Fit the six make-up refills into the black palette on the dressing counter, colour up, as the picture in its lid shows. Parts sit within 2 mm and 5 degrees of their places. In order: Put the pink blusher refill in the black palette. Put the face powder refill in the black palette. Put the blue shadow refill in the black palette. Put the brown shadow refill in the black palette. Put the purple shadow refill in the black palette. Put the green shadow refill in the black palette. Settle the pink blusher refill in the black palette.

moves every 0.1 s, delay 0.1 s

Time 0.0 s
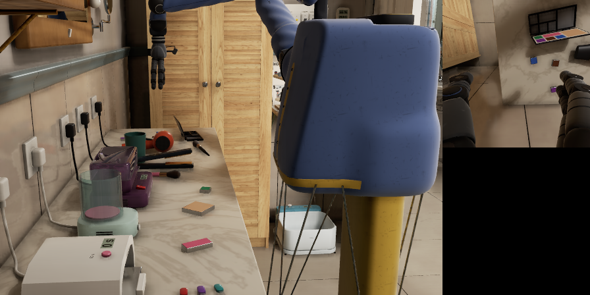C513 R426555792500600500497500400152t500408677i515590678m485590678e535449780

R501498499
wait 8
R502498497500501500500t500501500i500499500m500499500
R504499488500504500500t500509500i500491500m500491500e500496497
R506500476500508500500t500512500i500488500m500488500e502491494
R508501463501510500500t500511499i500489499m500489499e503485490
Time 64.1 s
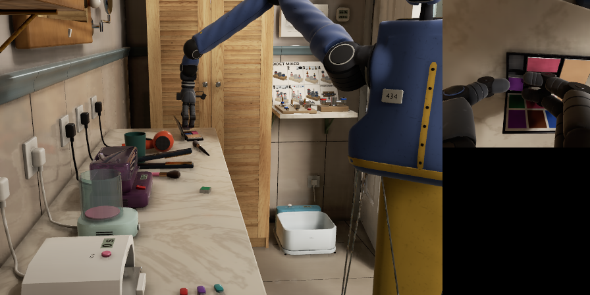C513 R456604775495600494521495402020t500478659i515520660m485520660e556456761

hold
hold
hold
R500498498
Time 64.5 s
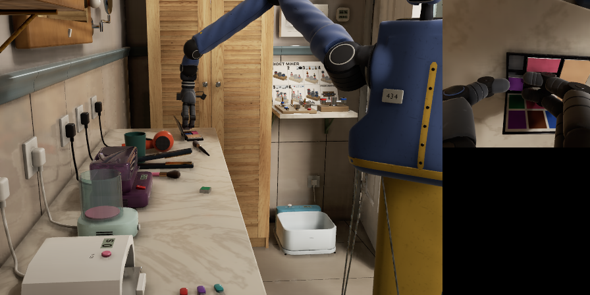C513 R456604775495600494521495402020t500478659i515520660m485520660e556456761

hold
R500499498
hold
hold
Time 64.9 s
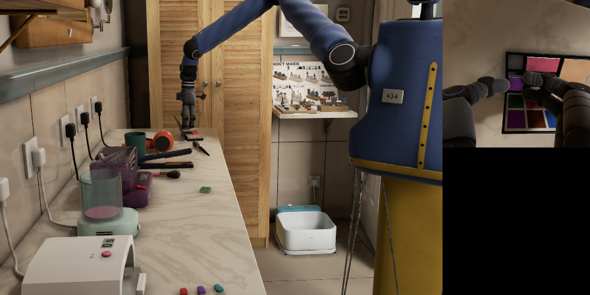C513 R456604775495600494521495402020t500478659i515520660m485520660e556456761

R500498499
R500499499
R500501500
R500504501500499500500
R500504500
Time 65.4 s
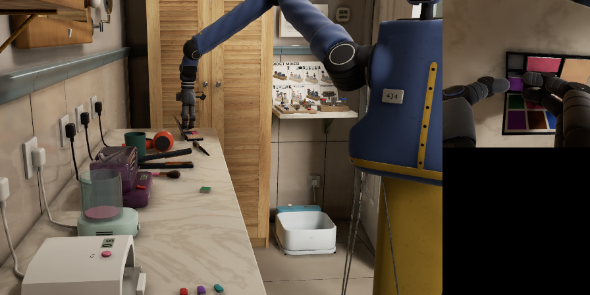C513 R456605775495600494522495402020t500478659i515520660m485520660e555457761

R500503499
R501502499
R501502499
R501501499
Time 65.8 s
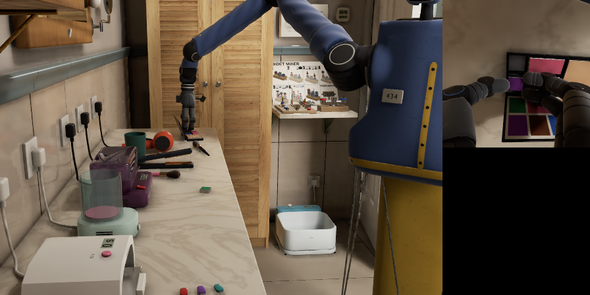C513 R456607775495600494522495403020t500478659i515520660m485520660e554458762

R500500499
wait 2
Rm500497499
Rt500503499i500498499m500498500
R500497499t500499500i500501500m500501500
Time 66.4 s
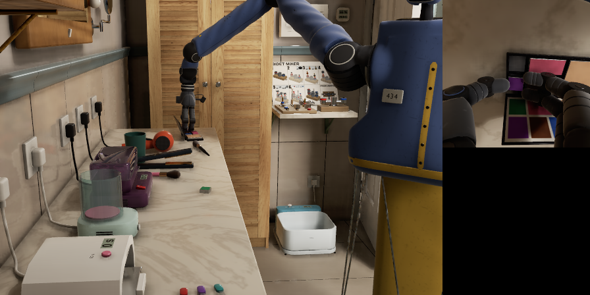C513 R456607775495600494522495403020t500478659i515520660m485520660e554458762

Rt500498500i500502500m500502500
R501497499t500497500i500503500m500503500
Rt500497500i500504500m500504500
hold
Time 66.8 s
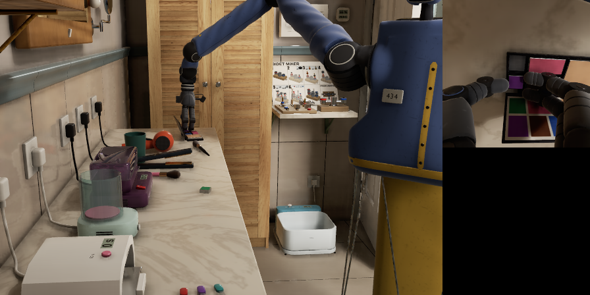C513 R456607775495600494522495403025t500475659i515523660m485522660e554458762

R500498499
hold
R500497498
R501488493
R503477485501501500500t500498500i500501500m500501500
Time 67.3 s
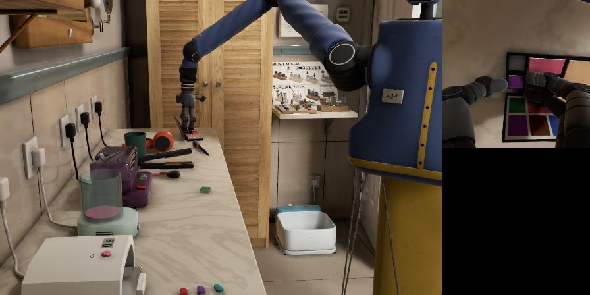C513 R456606775495600494522495403028t500474659i515525660m485525660e555457761

R505467470501503500500
R507462454500503499500
R507463444500504499500
R507469440500504499500
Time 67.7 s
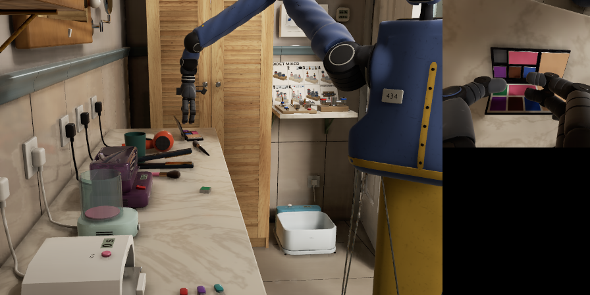C513 R458593761495600495518496402031t500472659i515526660m485526660e561447757

R508476436499504499500
R508482434499504499500
R509489432499504498500
R509493431499504498500
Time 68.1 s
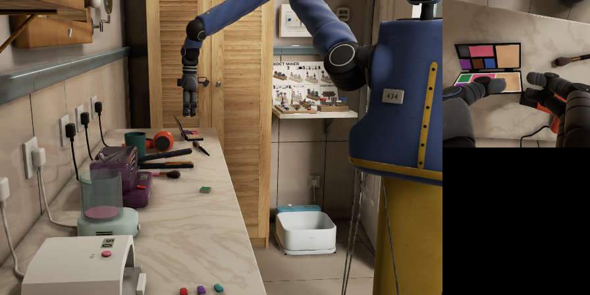C513 R461584735495600496512497401031t500472659i515526660m485526660e563443754

R509497431500504499500
R509499431500504499500
R509500431499504499500
R509500431499504499500
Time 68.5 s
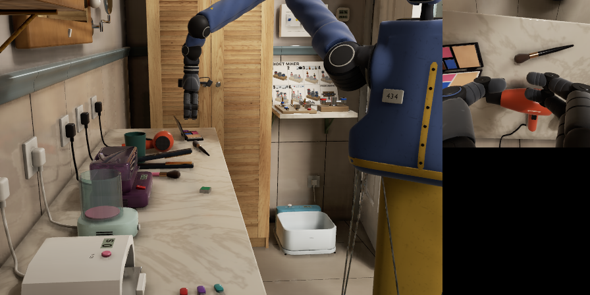C513 R465583707496600497506498400031t500472659i515526660m485526660e555444752

R509499432499504499500
R509499432499504499500
R509499432499504499500
R510500431500504499500
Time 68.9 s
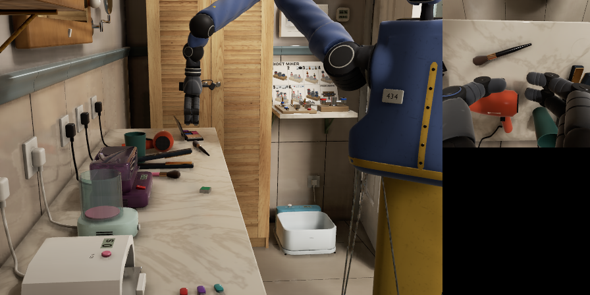C513 R468583678497600497500497400031t500472659i515526660m485526660e541447748

R510500431500504499500
R509499433499504499500
R509499438499504499500
R509499443500503500500e459513474
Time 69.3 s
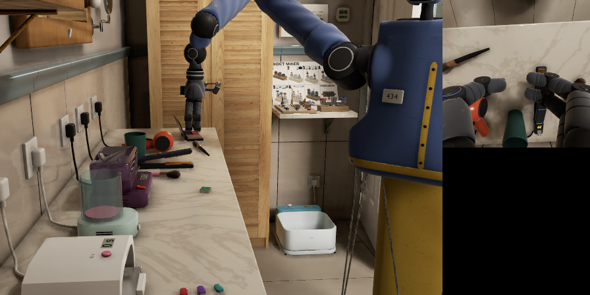C513 R472583650498600498493498400031t500472659i515526660m485526660e521454738

R508499449500503500500
R508499455499503500500
R507499460499502499500e469520482
R507498463499502500500e471518479
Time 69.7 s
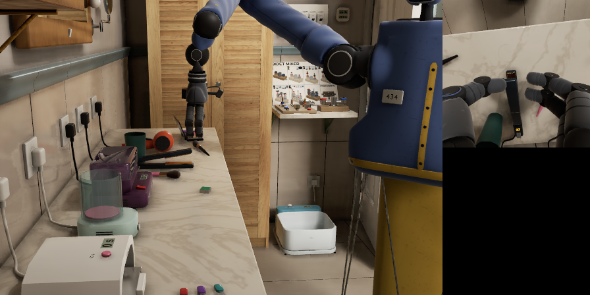C513 R475583630498600499489499401031t500472659i515526660m485526660e507458726

R506500462499502500500e475507474
R506500463499502500500
R506501463500502499500
R506501463499502500500e481502470
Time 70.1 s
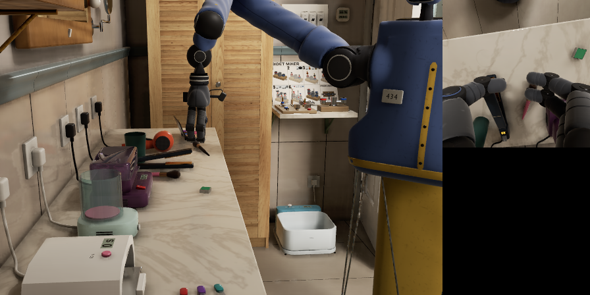C513 R477583614499600499486499401031t500472659i515526660m485526660e498456712

R506504462499502500500e481503468
R506506463499502500500
R506508462499503500500
R507513460499503500500
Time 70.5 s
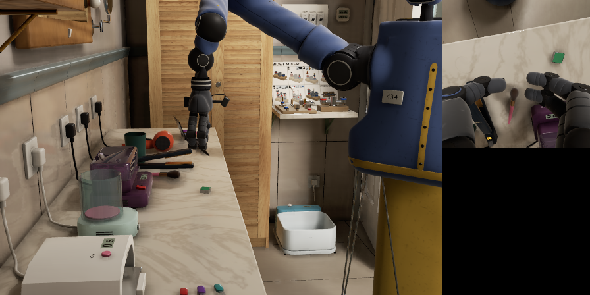C513 R479586598499600500483500402031t500472659i515526660m485526660e491454695

R507518459499503500500
R506522459499503499500
R506525462499503499500
R505525467499503500500
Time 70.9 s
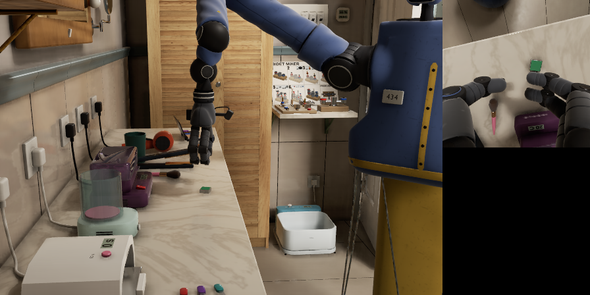C513 R481594581500600501478500403031t500472659i515526660m485526660e485452672

R504521477499503500500
R503514487499502500500
R502506496
hold
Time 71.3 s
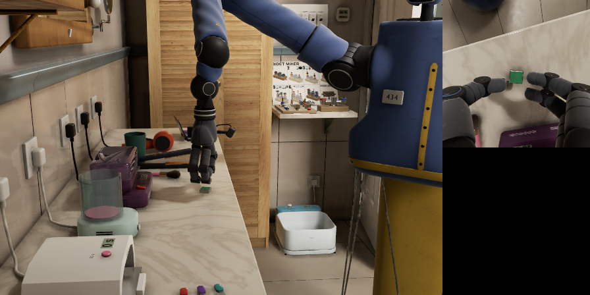C513 R482603573500600501474501403031t500472659i515526660m485526660e482454662

R501498500
hold
hold
R501499500
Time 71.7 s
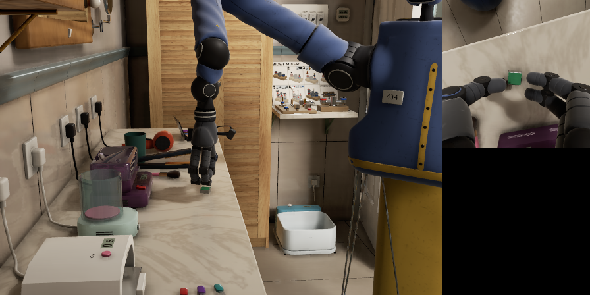C513 R482603572500600500474500403031t500472659i515526660m485526660e482454662

R501499501
hold
hold
R502498501
hold
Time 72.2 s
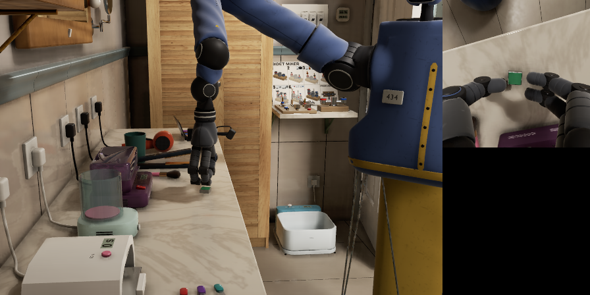C513 R482603573500600500474500403031t500472659i515526660m485526660e482455663

hold
R501504500
R500512500
R500514501
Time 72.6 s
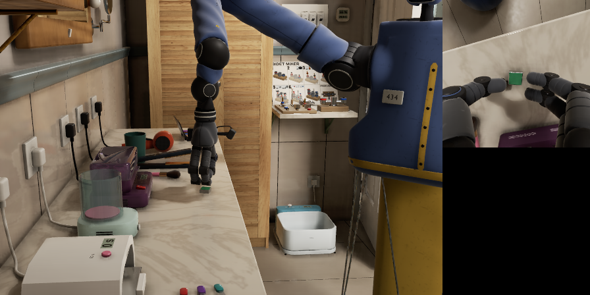C513 R482604573500600500474500403031t500472659i515526660m485526660e481456662

R501511501t500503500i500498500m500498500
R501505501t500506500i500495500m500495500
Ri500495500m500495500
Rt500504500i500495500m500495500
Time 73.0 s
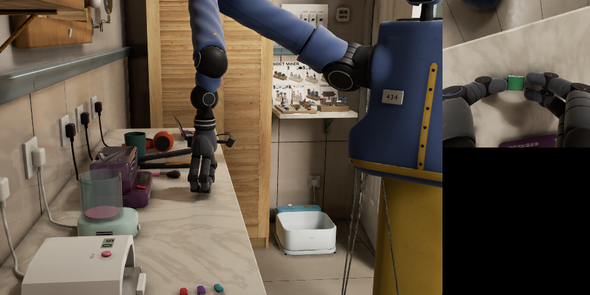C513 R482609573500600500474500403024t500476659i515523660m485523660e480457661

Rt500498499i500499499m500499499
Rt500500498i500499499m500498499
Rt500501498i500499499
Rt500503499i500498499m500498499
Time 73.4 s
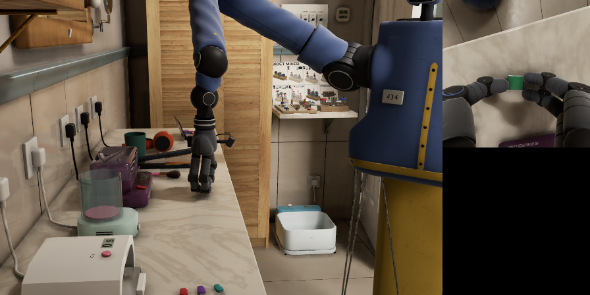C513 R482609573500600500474500403022t500476658i515521660m485520660e480457661

hold
R502498500m500498499
R501491504t500503499i500497500m500497499
R500481510
R499472522499499500500t500504498m500496499
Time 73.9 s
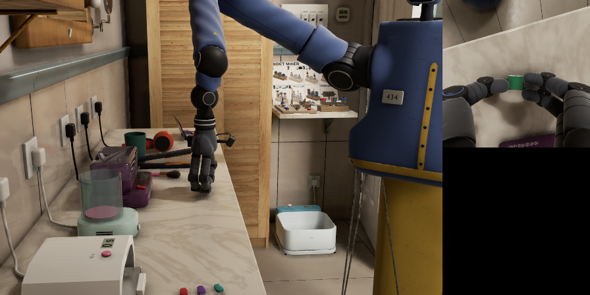C513 R482607574500600500474500403021t500477658i515520660m485520660e481456665

R499467534499498500500t500505498i500496499
R498467540500497500500t500506498i500495498m500495498
R497472540501497500500
R497476538501497500500
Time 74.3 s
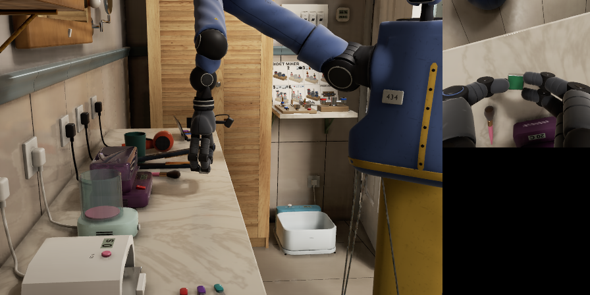C513 R481594588500600498478498403020t500477659i515520660m485520660e487455687

R498479538501497500500
R497482537501497500500
R497486535
R498489534502498500500e507522539
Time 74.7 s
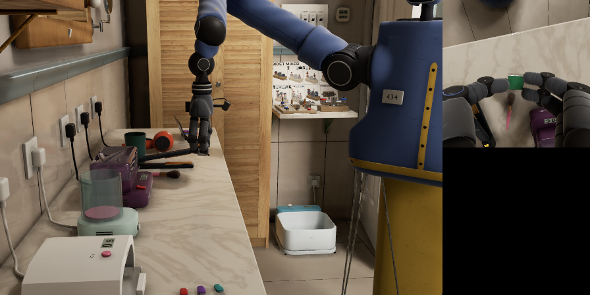C513 R479587603500600497482497402020t500477659i515520660m485520660e493460707

R498491534501498500500e509522537
R498493534501498500500e517504531
R498494533501498501500e525482521
R499494533502498501500e529473516
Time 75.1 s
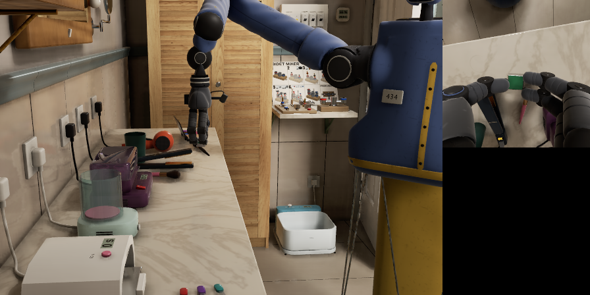C513 R478584617501600497485497401020t500477659i515520660m485520660e500462721

R498495534501498500500e528481519
R497496538500498500500e528493527
R497497542500498500500
R497498545500497500500
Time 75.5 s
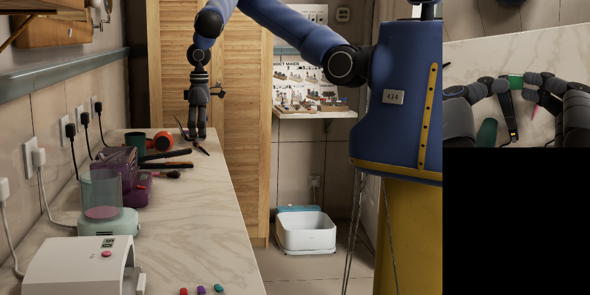C513 R476583632500600497488497401020t500477659i515520660m485520660e513457732

R497498550501497500500
R496498556501497501500
R496498562501496501500e545484525
R496498566500496500500e547484522
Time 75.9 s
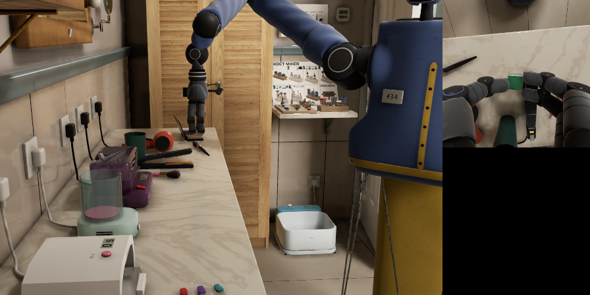C513 R474583654500600497493497400020t500477659i515520660m485520660e530452744

R495498569500496500500
R494498569500496500500
R495497568501496501500
R495497568501496501500
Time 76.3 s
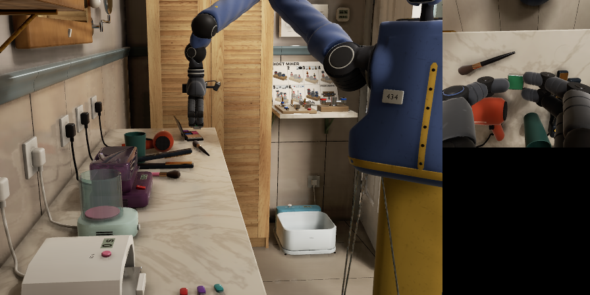C513 R472583682501600496499496400020t500477659i515520660m485520660e549447751

R495498567500496500500
R495498568500496500500
R494498567501496501500
R494498567501496501500
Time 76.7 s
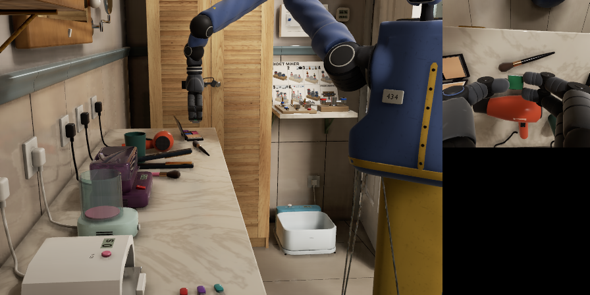C513 R469583711501600495505495400020t500477659i515520660m485520660e561444755

R495500567501496500500
R495502567501496500500
R494507566501496501500
R494512565501496501500
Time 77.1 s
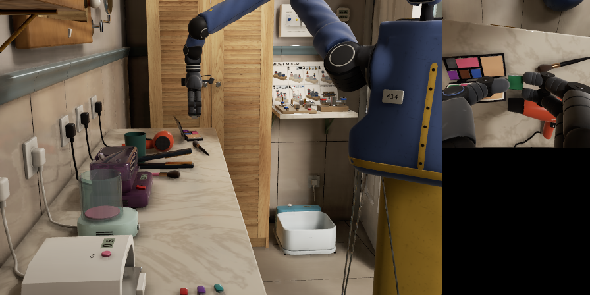C513 R467584740501600495511495401020t500477659i515520660m485520660e565444756

R494519561500496501500t500507496m500496499
R495527557500496500500
R495530549501496500500
R496529540501496501500
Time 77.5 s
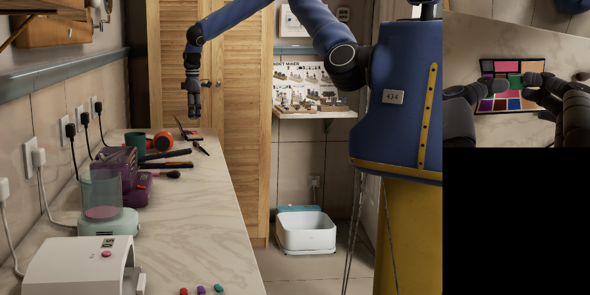C513 R464593765502600493517493402020t500477659i515520660m485520660e560450759

R498524528501497501500
R499518517501498501500
R499511506
R499504501
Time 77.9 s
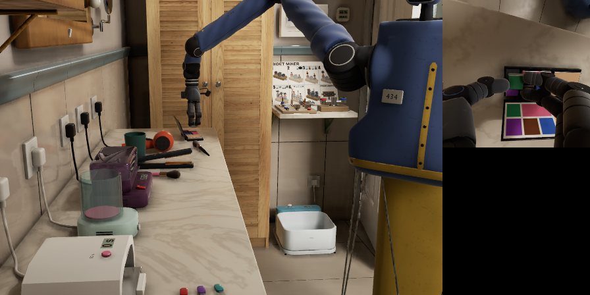C513 R463603777501600493521493403020t500477659i515520661m485520661e557455761

R500500499501500500500
hold
hold
hold
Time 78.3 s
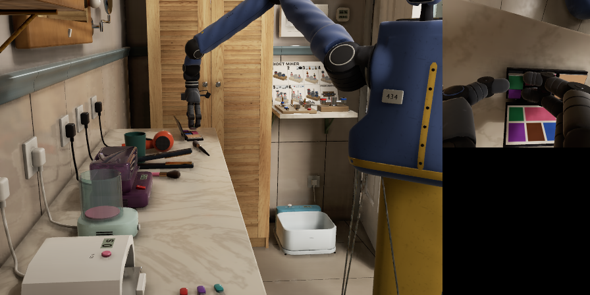C513 R463604777501600494521494403020t500477659i515520661m485520661e557455761

R500498498
R500498497
hold
hold
hold
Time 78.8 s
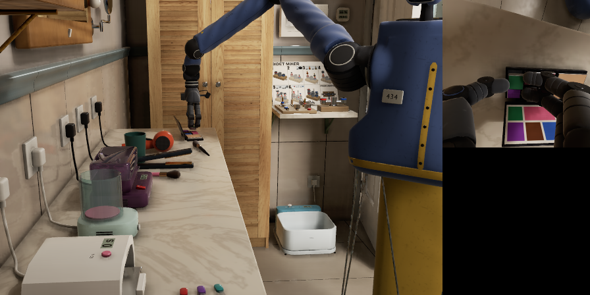C513 R463604776501600494521494403020t500477659i515520661m485520661e557455761

R501500499
R501502499
R501503500
R500504500
R500504500
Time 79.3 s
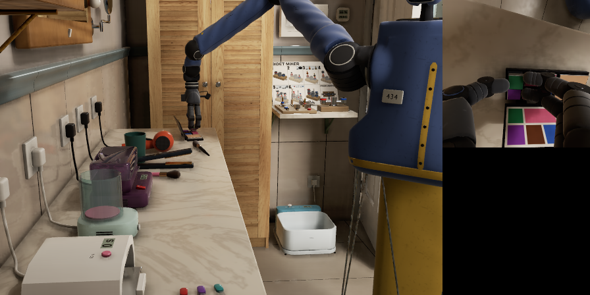C513 R463605777501600494521494403020t500477659i515520661m485520661e556456761

R500504499
R501503499
R501502499
R501501499
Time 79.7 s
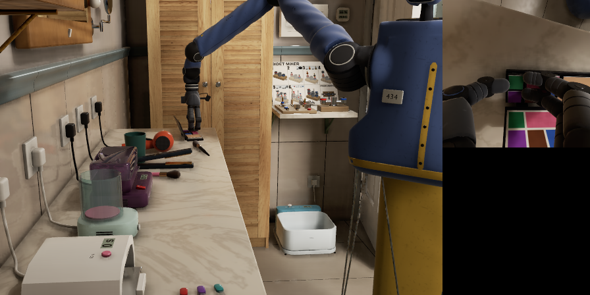C513 R463607777501600494521494403020t500477658i515520661m485520661e556457762

R500500499
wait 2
Rt500504498i500496498m500497499
R501498499t500501500i500499500m500499500
Rt500499500i500501500m500501500
R500497499t500497500i500503500m500503500
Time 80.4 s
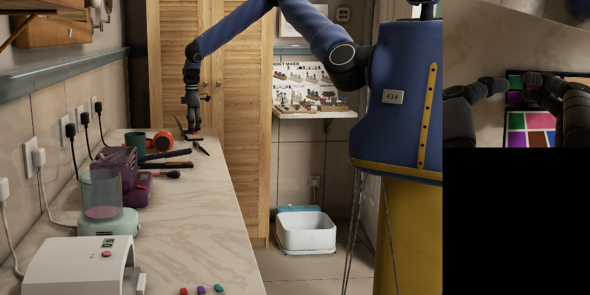C513 R463607777501600494521494403020t500477659i515520661m485520661e556457762

Rt500496500i500504500m500504500
Ri500504500m500504500
Rt500499500
hold
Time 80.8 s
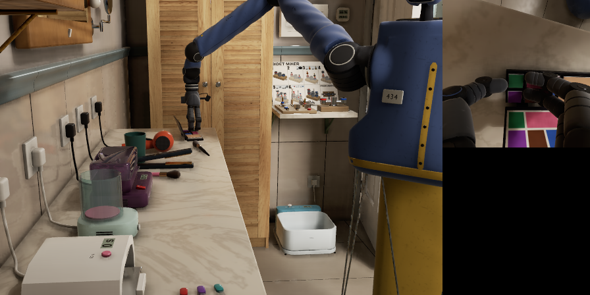C513 R463607777501600494521494403028t500474659i515524661m485524661e556457761

R501497499m500500499
R501487498
R502474497501499501500t500497500i500503500m500503500
R507461493502499501500t500489502i500512502m500512503
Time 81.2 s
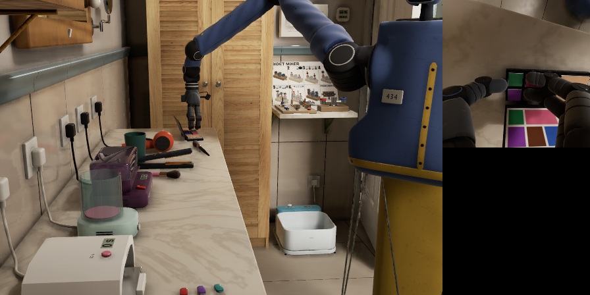C513 R463602776501600495522494403029t500473659i515525661m485525660e558454760

R515454487502500500500t500487509i500519515m500520516
R522454481502501500500t500475517i500522516m500523516
R526458477t500479514i500515510m500515510
R526464477501500500500i500511504m500511504
